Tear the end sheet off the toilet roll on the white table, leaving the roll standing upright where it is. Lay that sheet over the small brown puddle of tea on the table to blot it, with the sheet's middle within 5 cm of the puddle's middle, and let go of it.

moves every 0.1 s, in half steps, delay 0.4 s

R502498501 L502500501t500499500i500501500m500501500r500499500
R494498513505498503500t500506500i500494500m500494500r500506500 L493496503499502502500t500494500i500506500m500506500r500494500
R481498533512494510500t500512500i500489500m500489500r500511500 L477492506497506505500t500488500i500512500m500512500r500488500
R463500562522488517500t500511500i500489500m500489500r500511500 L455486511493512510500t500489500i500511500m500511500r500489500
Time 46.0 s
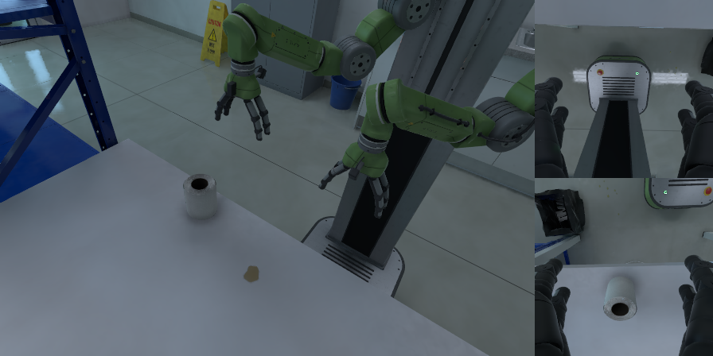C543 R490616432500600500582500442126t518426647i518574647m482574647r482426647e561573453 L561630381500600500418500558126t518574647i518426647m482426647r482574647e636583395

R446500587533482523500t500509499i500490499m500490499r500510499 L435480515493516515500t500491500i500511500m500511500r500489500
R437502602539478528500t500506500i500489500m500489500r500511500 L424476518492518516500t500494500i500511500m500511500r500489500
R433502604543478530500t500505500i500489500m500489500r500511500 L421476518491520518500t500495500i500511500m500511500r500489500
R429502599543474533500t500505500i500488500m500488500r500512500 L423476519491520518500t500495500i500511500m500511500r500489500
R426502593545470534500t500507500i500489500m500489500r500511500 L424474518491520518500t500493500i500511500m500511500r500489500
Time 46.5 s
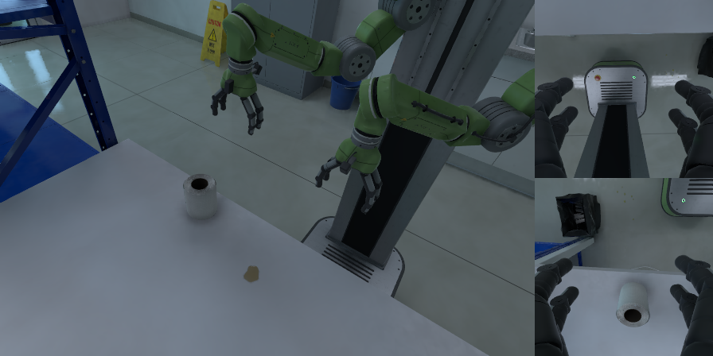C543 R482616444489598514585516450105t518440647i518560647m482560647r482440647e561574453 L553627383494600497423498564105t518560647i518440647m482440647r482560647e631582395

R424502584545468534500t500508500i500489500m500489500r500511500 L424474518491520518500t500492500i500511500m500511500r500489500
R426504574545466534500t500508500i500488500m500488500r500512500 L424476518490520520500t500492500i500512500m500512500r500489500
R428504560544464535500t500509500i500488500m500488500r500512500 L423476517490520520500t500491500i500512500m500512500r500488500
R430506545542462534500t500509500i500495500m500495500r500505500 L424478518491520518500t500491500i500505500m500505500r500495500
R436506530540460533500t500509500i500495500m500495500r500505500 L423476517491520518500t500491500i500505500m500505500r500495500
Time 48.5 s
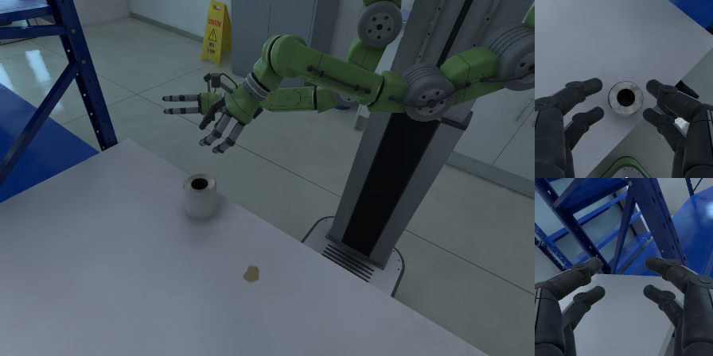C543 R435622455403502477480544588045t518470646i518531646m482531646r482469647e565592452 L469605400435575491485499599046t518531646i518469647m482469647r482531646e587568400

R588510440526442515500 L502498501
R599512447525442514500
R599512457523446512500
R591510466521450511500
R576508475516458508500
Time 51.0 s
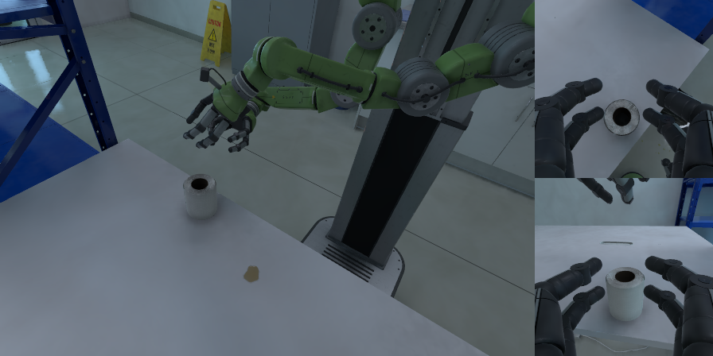C543 R476630427458508410410500543045t518470646i518531646m482531646r482469647e566594451 L464606401431572493490500600046t518531646i518469647m482469647r482531646e584568400

R503552502e497548501 L503552499e500548500
R503544502e500546500 L503544499e498546499
R503542499e500546500 L504542500e498546499
R503544499e500548500 L504544500e498546499
R503540499e500548500 L503540502e498544499
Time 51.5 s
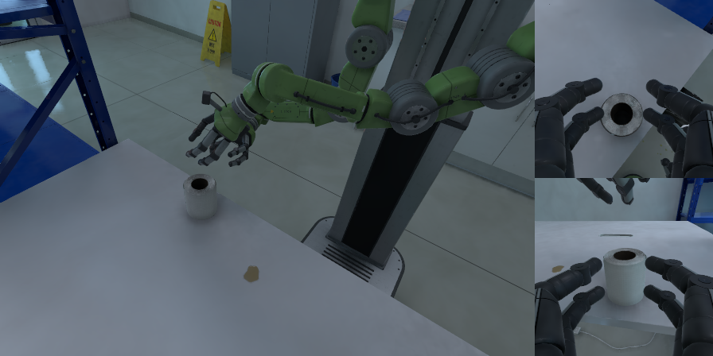C543 R476644427458508410410500543045t518470646i518531646m482531646r482469647e565607451 L464620401431572493490500599046t518531646i518469647m482469647r482531646e585581400

R502528501e504544498 L502528501e497540501
R503514499 L502512501
hold
hold
hold
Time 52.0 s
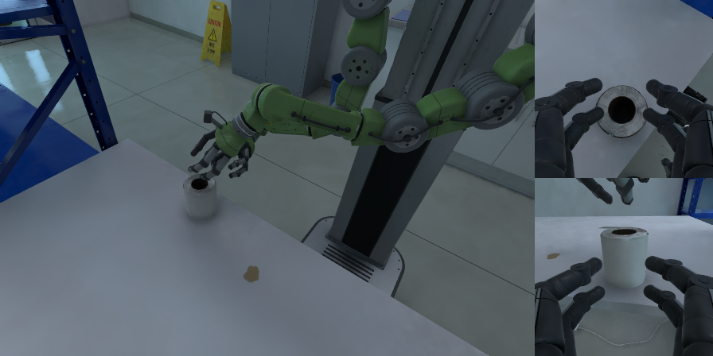C543 R476655427458508410410500543045t518470646i518531646m482531646r482469647e566619451 L464631402431572493490500600046t518531646i518469647m482469647r482531646e585593400

R502498501
hold
R497500493 L498504499
R494502484 L494512498500502500500
R489502474 L491524496
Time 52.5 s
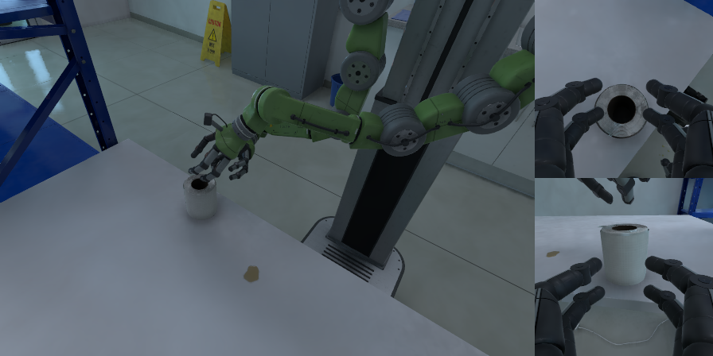C543 R476655427458508410410500543045t518470646i518531646m482531646r482469647e566620451 L464631402431572493490500600046t518531646i518469647m482469647r482531646e584594400

R484504466499500502500 L491532496
R482504462 L492536497
R482502462 L497536501
R487500465 L502530501
R489498469 L504518500
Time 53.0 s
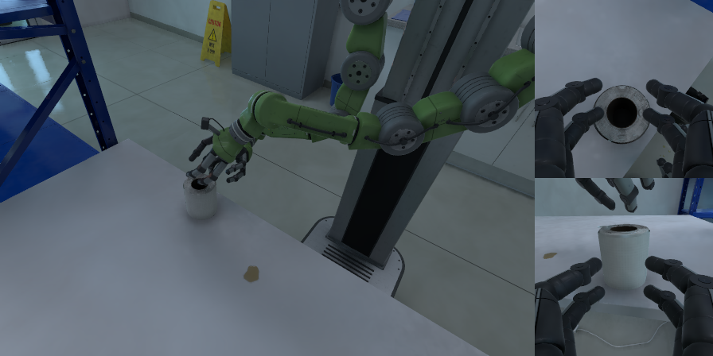C543 R474656422458508410409500542045t518470646i518531646m482531646r482469647e565620452 L462636401431572493491500600046t518531646i518469647m482469647r482531646e582592400

R492498476 L506514499
R494498484
R497498491 L504510500501500498500
hold
L504506500
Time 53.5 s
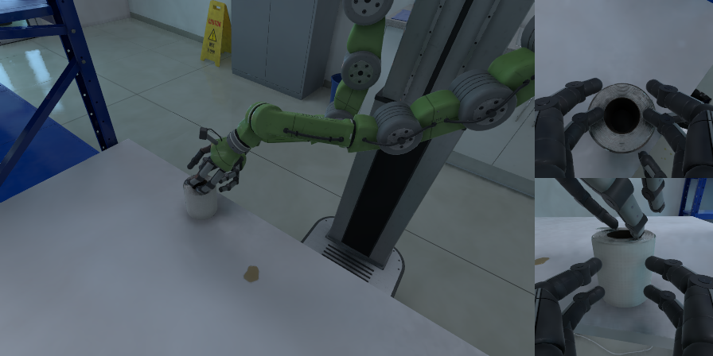C543 R469657414458508410409500542045t518470646i518531646m482531646r482469647e564620453 L461641401430571493491500600046t518531646i518469647m482469646r482531646e582592400

Lr500501501
hold
hold
hold
hold
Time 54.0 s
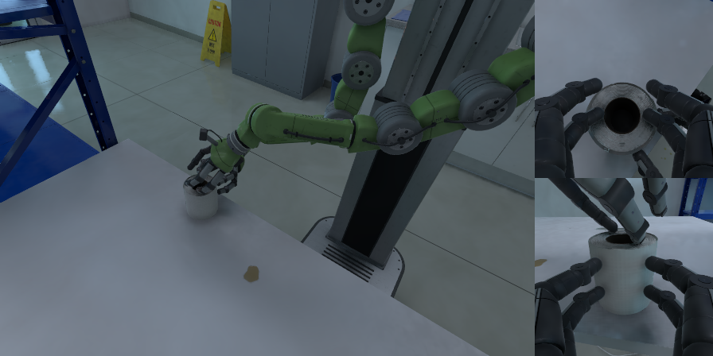C543 R469656412458508410410500543045t518470646i518531646m482531646r482469647e564620453 L461642401431572494491500600046t518531646i518469647m482469646r482531646e582592400

R502498497499504502500t500504500i500495500m500495500r500505500e507494497
R504498493499510502500e518494495
R506500494500514500500t500504500i500495500m500495500r500505500e526496493 Lm500499501
R508500498500514500500t500504500i500495500m500495500r500505500e531498496
R510498499500512500500t500504500i500495500m500495500r500505500
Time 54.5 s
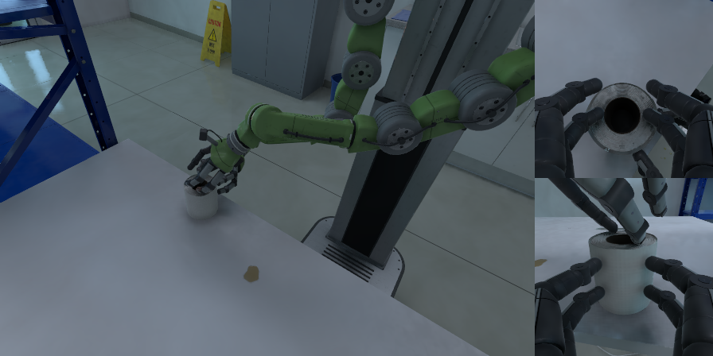C543 R469656412457507410410500543043t518470646i518530646m482530646r482470647e564620453 L461642401431572494491500600046t518531646i518469647m482469646r482531647e582592400

R510500499500512500500t500505500i500495500m500495500r500505500
R508500498500512500500t500504500i500495500m500495500r500505500 Lr500502500
R508500498500512500500t500505500i500494500m500495500r500505500
R508498498500512500500t500505500m500495500r500505500
R508498498500512500500t500505500i500493499m500495500r500505500
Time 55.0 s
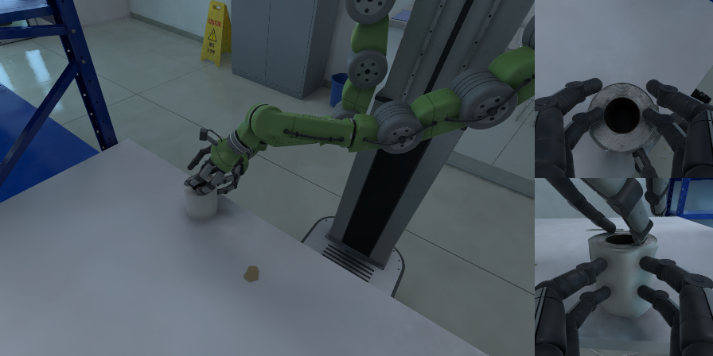C543 R470656412447507416415500553031t518477646i518524647m482522646r482478646e572619451 L461641401430572494491500600046t518531646i518469647m482469647r482531647e581592400

R507498497500512500500t500505500i500493499m500495500r500505500
R507500497499512502500t500505500i500493499m500495500r500505500
R508500495499512502500t500506499i500494499m500495500r500505500
R507498497500512500500t500506500i500494500m500495500r500505500
R507498497500510500500t500506500i500495500m500495500r500505500
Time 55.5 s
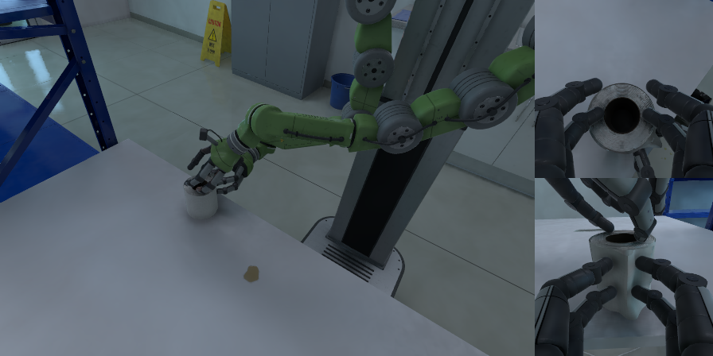C543 R472656412438508422421500562021t518482647i518519647m482515647r482485647e579617451 L461641401430572494491500600046t518531646i518469647m482469647r482531647e581592400

R508498495500510500500t500506500i500494500m500495500r500505500
R508498495500512500500t500507499i500494499m500495500r500505500
R508498495500512500500t500507499i500494499m500494499r500506499
R505498496500510500500t500506499i500494499m500493499r500507499
R505500496500510500500t500506500i500494500m500497499r500503499
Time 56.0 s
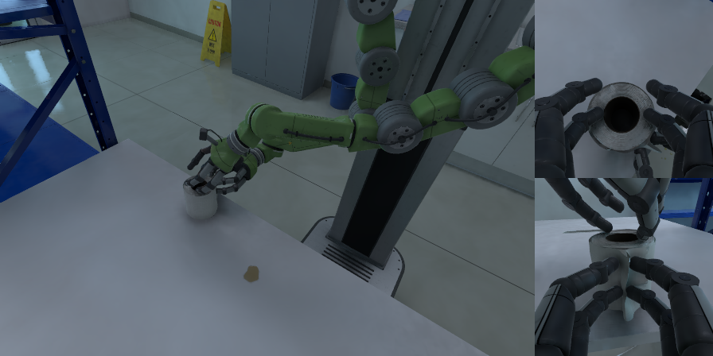C543 R473656411431507428428500569006t518490647i518512647m482508647r482492647e584616452 L461641401430572494491500600046t518531646i518469647m482469647r482531647e581592400

R506500494499512502500t500504499i500498499m500495498r500504498 Lm500500499
R506500494500510500500t500505498i500493497m500491496r500509496
R504498498500506500500m500490497
R504498500
hold
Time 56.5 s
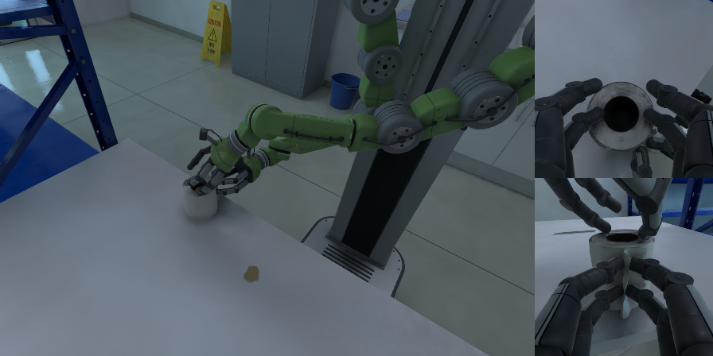C543 R474657410424507435435500576000t518495648i518510648m482508648r482492648e589615455 L461641401430572494491500600046t518531646i518469647m482468647r482532647e581592400

R504498500 Lm500500501r500500501
R503498502m500491496
hold
hold
hold
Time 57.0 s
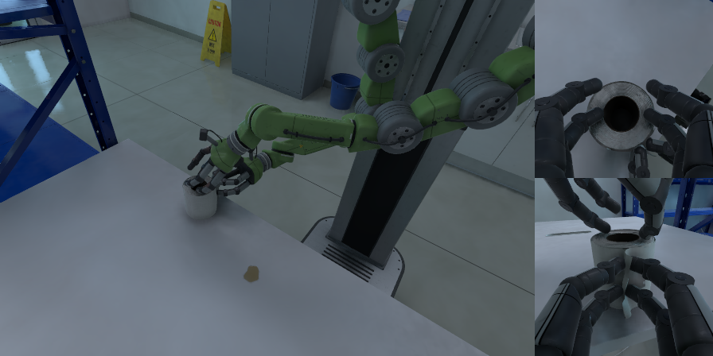C543 R475656410422507437437500578000t518495648i518510648m482507649r482491649e590614456 L461642401430572494491500600046t518531646i518469647m482469646r482532647e581592400

hold
Lr500500499
R500500500
hold
Lr500499500
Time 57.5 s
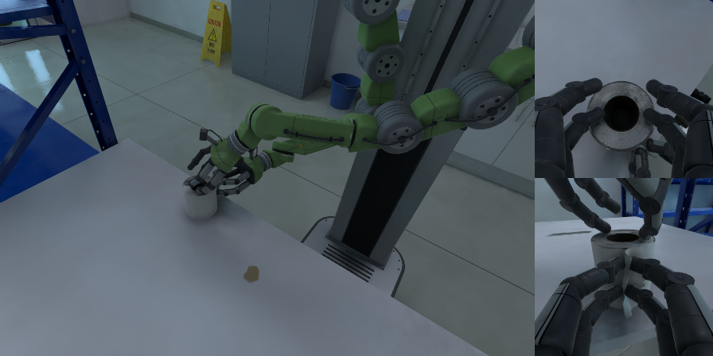C543 R475656410422507437437500578000t518495648i518510648m482507649r482491649e590614456 L461642401431572494491500600046t518531646i518469647m482469647r482532647e581592400

hold
hold
hold
hold
hold
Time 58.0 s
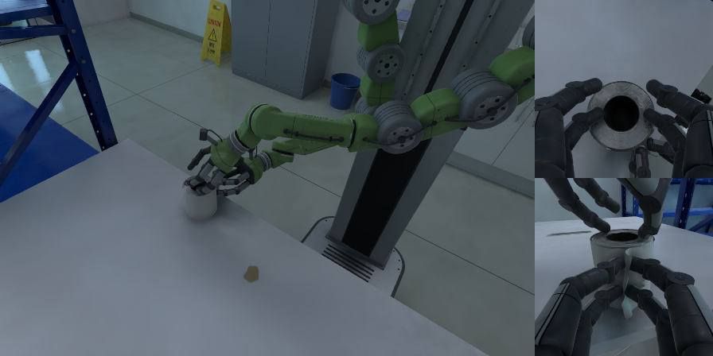C543 R475657410422507437437500578000t518495648i518510648m482507649r482491649e590614456 L461642401431572494491500600046t518531646i518469647m482469646r482531646e581592400

hold
hold
hold
hold
Lr500499501
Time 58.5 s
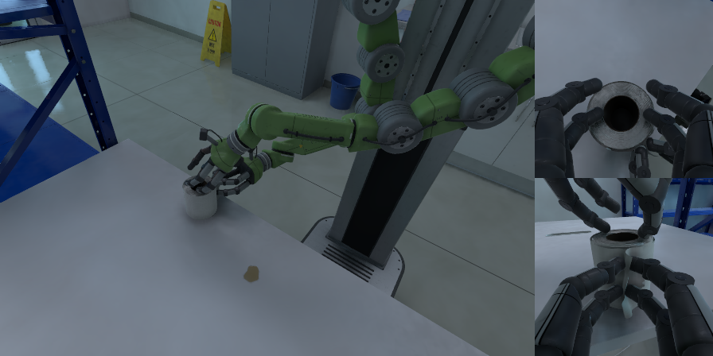C543 R475657410422507437437500578000t518495648i518510648m482507649r482491649e590614456 L461642401431572494491500600046t518531646i518469647m482469647r482531646e581592400

hold
hold
Lm500501501
hold
hold
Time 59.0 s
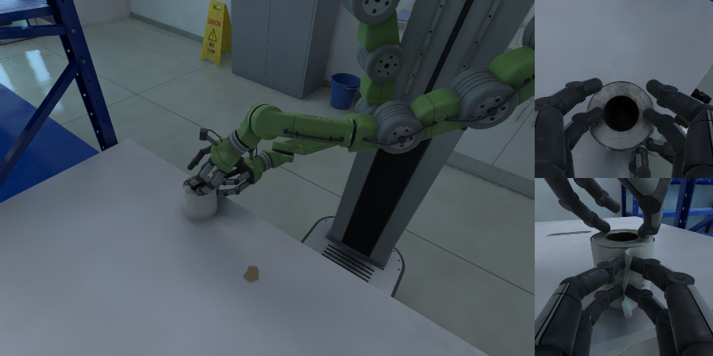C543 R475657410422507437437500578000t518495648i518510648m482507649r482491649e590614456 L461641401431572494491500600046t518531646i518469647m482469647r482531647e581592400

hold
Lr500500499
hold
hold
hold
